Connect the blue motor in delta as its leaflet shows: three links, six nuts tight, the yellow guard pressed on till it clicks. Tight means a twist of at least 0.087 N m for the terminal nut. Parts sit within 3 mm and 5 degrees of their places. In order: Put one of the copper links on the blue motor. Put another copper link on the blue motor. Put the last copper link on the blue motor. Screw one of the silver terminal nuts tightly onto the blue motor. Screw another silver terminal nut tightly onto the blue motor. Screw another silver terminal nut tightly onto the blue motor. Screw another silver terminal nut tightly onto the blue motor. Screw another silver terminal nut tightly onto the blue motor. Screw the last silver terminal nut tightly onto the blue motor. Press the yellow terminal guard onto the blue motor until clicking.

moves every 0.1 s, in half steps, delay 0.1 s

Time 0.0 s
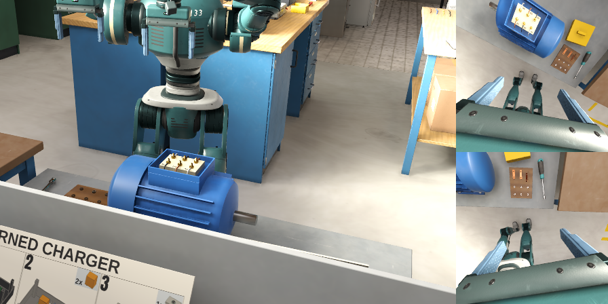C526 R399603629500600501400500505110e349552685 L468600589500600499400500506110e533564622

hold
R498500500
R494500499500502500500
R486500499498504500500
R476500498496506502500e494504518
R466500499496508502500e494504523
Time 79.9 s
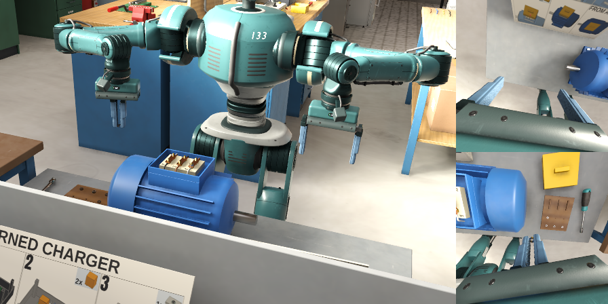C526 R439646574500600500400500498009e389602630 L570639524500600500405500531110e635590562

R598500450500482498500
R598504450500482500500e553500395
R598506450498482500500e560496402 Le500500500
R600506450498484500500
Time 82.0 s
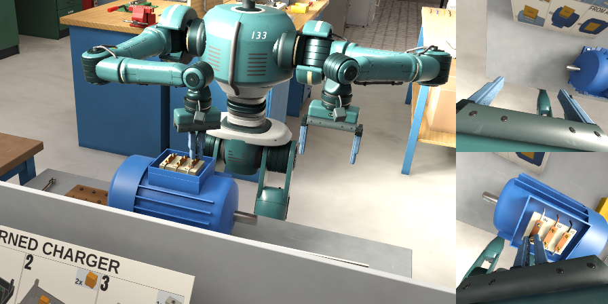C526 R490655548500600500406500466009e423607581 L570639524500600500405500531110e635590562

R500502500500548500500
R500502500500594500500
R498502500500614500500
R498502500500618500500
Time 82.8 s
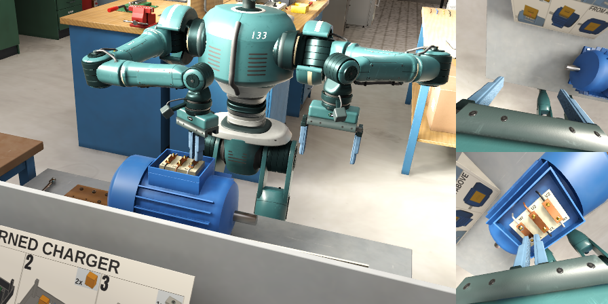C526 R490655548500600500438500579009e423609581 L570639524500600500405500531110e635590562

R498502502500620500500
R498502502500618500500
R498502502500618500500
R498502502502620500500
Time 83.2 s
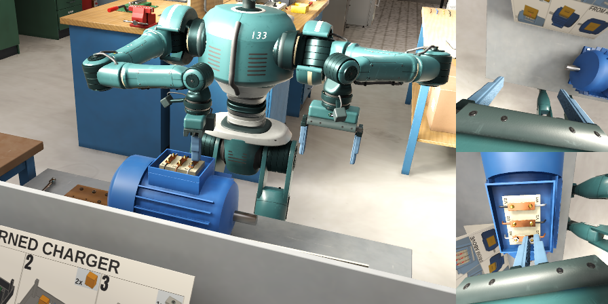C526 R490655548500600500533500594009e424612581 L570639524500600500405500531110e635590562

R498502502502620500500e498484498
R500502502500618502500
R500502502500618502500
R500502502500620500500
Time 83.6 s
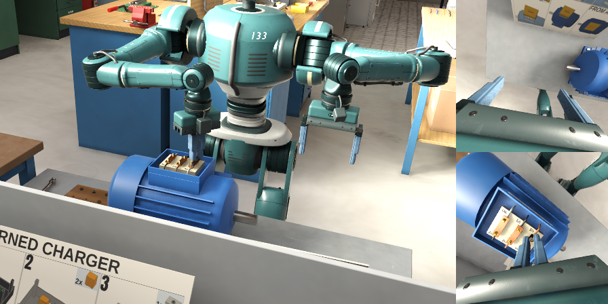C526 R490655548500600500590500544009e424610581 L570639524500600500405500531110e635591562

R500502502500620500500
R500502502500620500500
R500502502502618500500e498494500
R500502502500618498500e496484500
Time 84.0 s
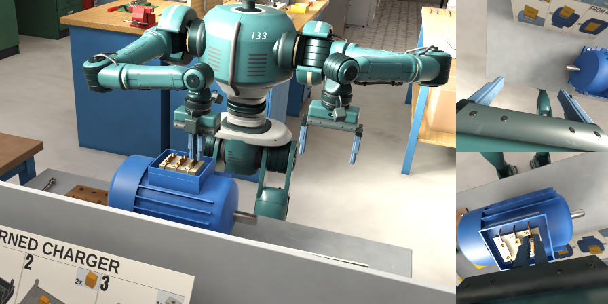C526 R490655548500600500585500447009e424612581 L570639524500600500405500531110e635591562

R500502502500620500500
R500502502502612500500
R500502502502570500500
R500502502500524500500
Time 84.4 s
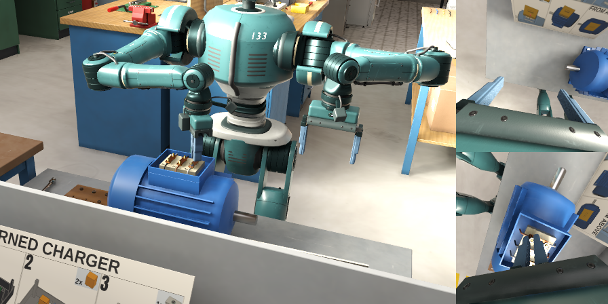C526 R490655548500600500525500403009e424611581 L570639524500600500405500531110e635591562

hold
hold
R500502502502500500510
R500502502502500500507
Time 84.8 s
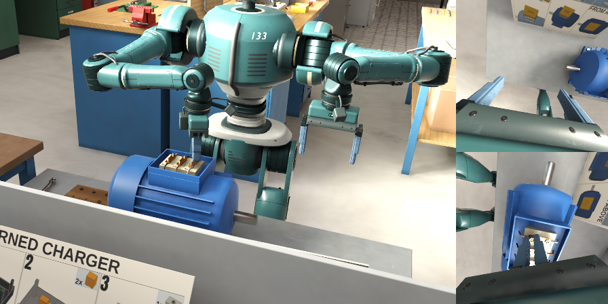C526 R490656548500600500514500401012e424611581 L570639524500600500405500531110e635591562

R500502500500498500500
R500500500
R500500500500492500500
R500498500500452500500
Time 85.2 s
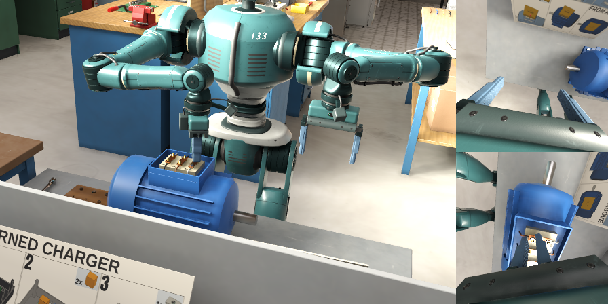C526 R490656548500600501516501401016e424612581 L570639524500600500405500531110e635591562

R500498500500408500500
R500498500500388500500
R500500500500384500500
R500500500500382500500
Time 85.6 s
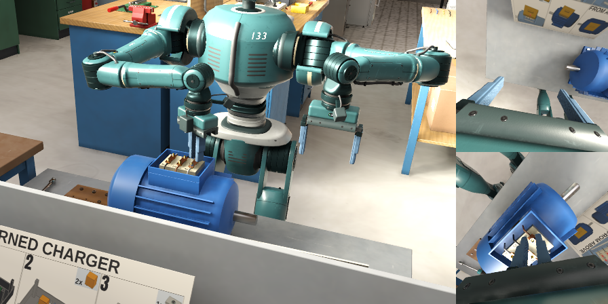C526 R490655548500600500573500432016e424610581 L570639524500600500405500531110e635591562

R500500500500382500500
R498500498500384500500
R498500498500384500500
R500500500500384500500
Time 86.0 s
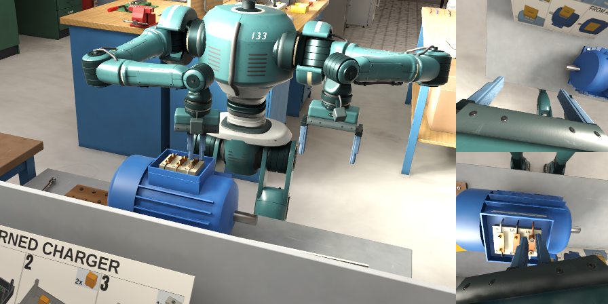C526 R490656548500600500599500512016e423608581 L570639524500600500405500531110e635591562

R500500500500384500500
R500500500500384500500
R500500500500382500500
R500500500500384500500
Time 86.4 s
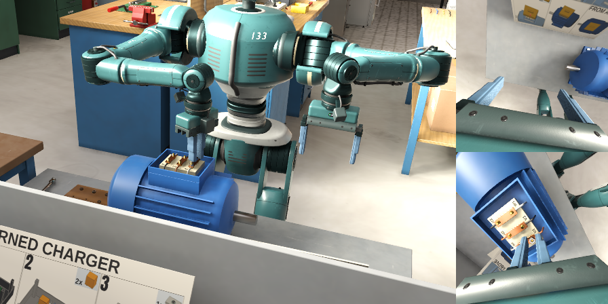C526 R490656548500600500554500584016e423607581 L570639524500600500405500531110e635591562

R500500500500384500500
R500500500500384500500
R500500500500384500500
R500500500500384500500
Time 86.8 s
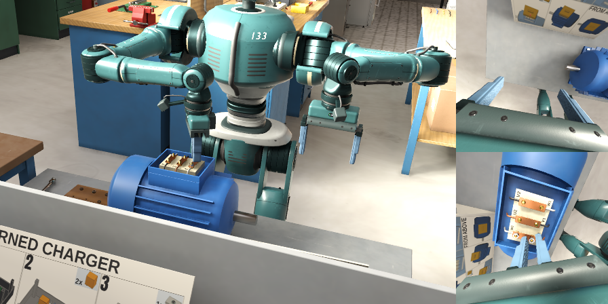C526 R490656548500600500471500596016e423605581 L570639524500600500405500531110e635591562

R500500500500384500500
R500500500500384502500
R500500500500384502500
R500500500500382500500
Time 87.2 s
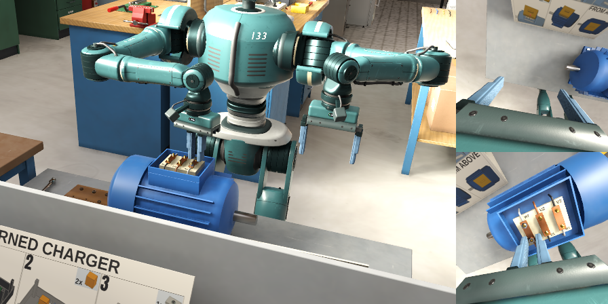C526 R490656548500600500408500539016e423604581 L570639524500600500405500531110e635591562

R500500500500384500500
R500500500500384500500
R500500500500390500500
R500500500500432500500
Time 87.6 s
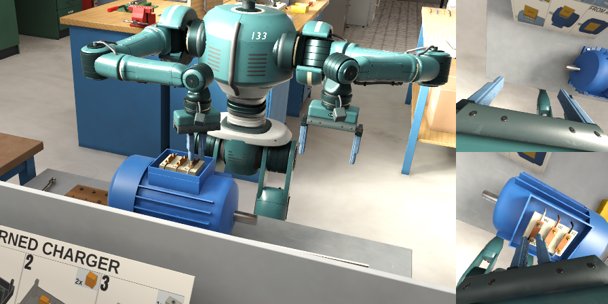C526 R490656548501600500411501455016e422603581 L570639524500600500405500531110e635591562

R500500500500476502500
hold
hold
R500500500500502500484
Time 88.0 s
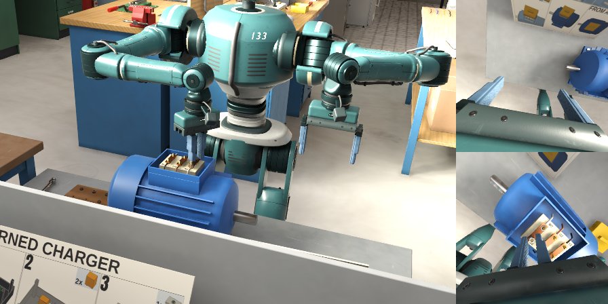C526 R490656548500600500422500438016e423603581 L570639524500600500405500531110e635591562

hold
hold
hold
R500500500500526500500
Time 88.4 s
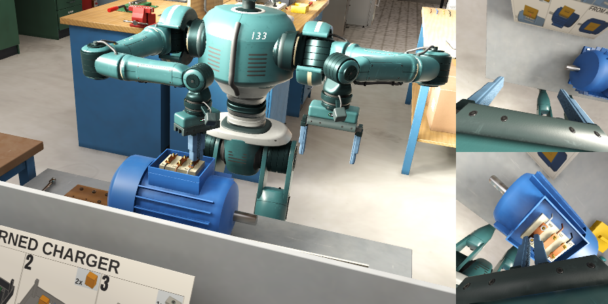C526 R490656548500600500421500438009e423603581 L570639524500600500405500531110e635591562

R500500498500572500500
R500500498500604500500
R500500498500614500500
R500500498500616500500
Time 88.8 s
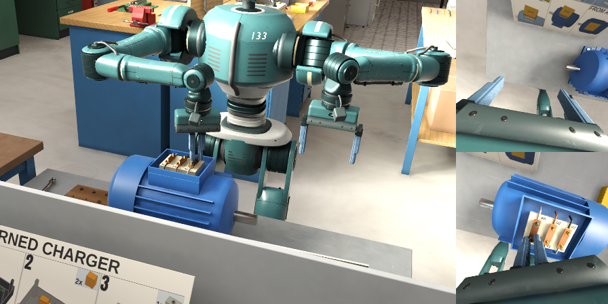C526 R490656548500600500401500490009e423604581 L570639524500600500405500531110e635591562

R500500498498616500500
R500500498498616500500
R500500498498618500500
R500500498498618500500
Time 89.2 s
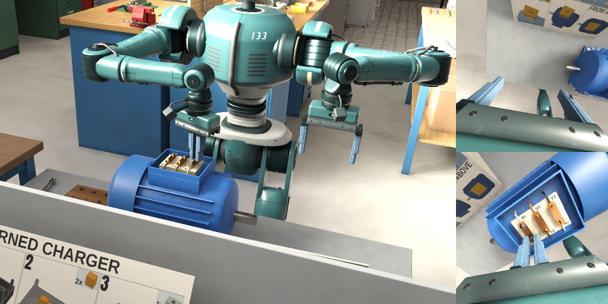C526 R490656548499600500428499570009e423605581 L570639524500600500405500531110e635591562

R500500500498616500500
R500500500498616500500
R500500500500616500500
R500500500500616500500
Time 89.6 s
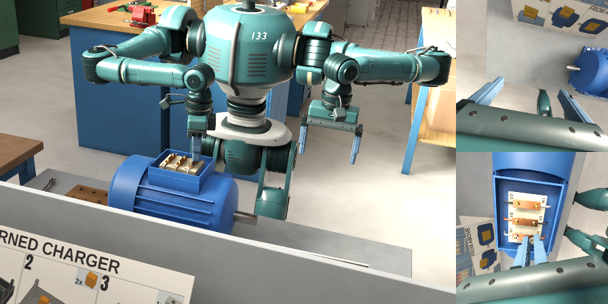C526 R491656548499600500508500600009e423606581 L570639524500600500405500531110e635591562

R500500500500616500500
R500500500500616500500
R500500500498616500500e498502502
R500500502498616500500
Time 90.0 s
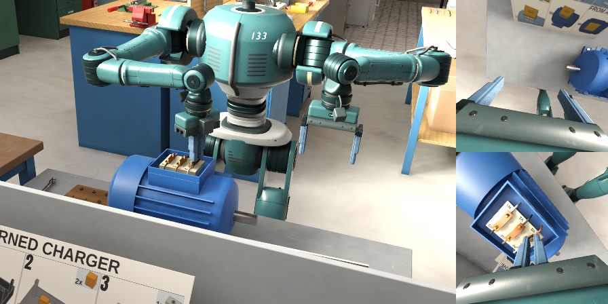C526 R490656548499600501581500559009e424608581 L570639524500600500405500531110e635591562

R500500502500616500500
R500500502500616500500
R500500502500616500500
R500500502500618500500
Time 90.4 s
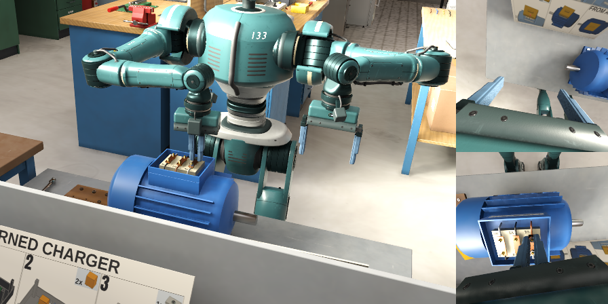C526 R490656548500600500594500465009e423609581 L570639524500600500405500531110e635591562

R502500502500618500500
R502500500500616500500
R502500500500616498500
R502500500500590498500
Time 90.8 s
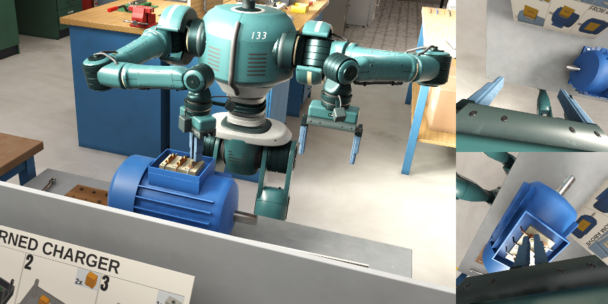C526 R490656548499600500543501410009e424611581 L570639524500600500405500531110e635591562

R502500500500544500500
R502500500500512500510
R502500500500500500507
hold
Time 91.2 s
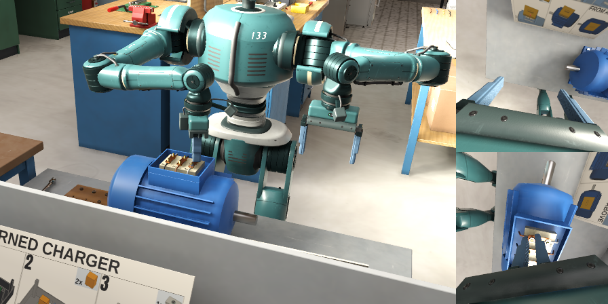C526 R491656548500600500514500401019e424612581 L570639524500600500405500531110e635591562

R500500500500500500500
R498500500500474500500
R500500500500428500500
R500500500500396500500
